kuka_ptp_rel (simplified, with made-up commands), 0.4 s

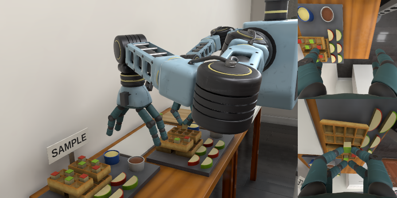R joints 91 24 -104 116 -91 56 79, 326 57 967, -9 36 -93, -98 -21 1, 14, tips 19 -15 131, 19 15 131, -19 9 128, -19 -7 129. L joints 109 110 -101 138 -89 100 -146, 288 385 1049, 0 0 -100, -100 -9 0, 112, tips 19 73 127, 19 -72 127, -19 -72 127, -19 73 128. Torso joints 756. Base. Camera -127 889 1331, 57 -78 -28, -81 -58 -4

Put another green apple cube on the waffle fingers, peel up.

R: PTP_REL {A1 -1.64, A2 -7.97, A3 0.42, A4 -7.80, A5 -2.01, A6 -0.11, A7 6.11}
R: GRIP(0.6)
R: SET_thumb({thumb_x 0.0, thumb_y 1.0, thumb_z -0.3})
R: SET_index({index_x 0.0, index_y -1.9, index_z -1.0})
R: SET_ring({ring_x 0.0, ring_y 1.0, ring_z -1.0})
L: PTP_REL {A1 -0.03, A2 -0.07, A3 -0.03, A4 0.11, A5 -0.03, A6 -0.04, A7 0.17}
